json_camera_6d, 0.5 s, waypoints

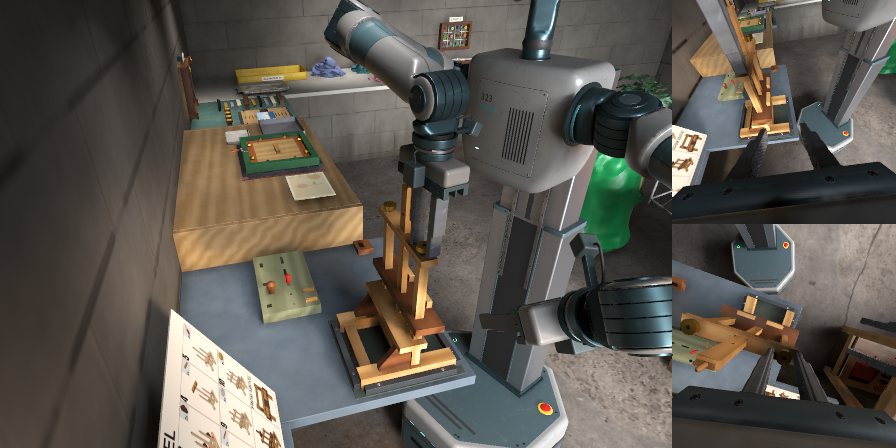R 158 34 789, 2 87 50, 43 44 -79, 37. L 272 148 708, -17 21 96, 97 -16 21, 60. Base. Camera 759, -3 -86 -50
{"right": {"position": [0.158, 0.034, 0.789], "rotation": [0.904, -0.231, 0.359, 0.426, 0.444, -0.788], "gripper": 0.037}, "left": {"position": [0.272, 0.148, 0.708], "rotation": [-0.194, -0.966, 0.172, 0.965, -0.157, 0.208], "gripper": 0.060}, "base": [0.000, 0.000, 0.000]}

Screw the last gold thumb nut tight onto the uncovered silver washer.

{"right": {"position": [0.157, 0.035, 0.790], "rotation": [-0.101, -0.496, 0.862, 0.995, -0.067, 0.078], "gripper": 0.037}, "left": {"position": [0.272, 0.147, 0.708], "rotation": [-0.194, -0.966, 0.172, 0.965, -0.157, 0.208], "gripper": 0.060}, "base": [0.000, 0.000, 0.000]}
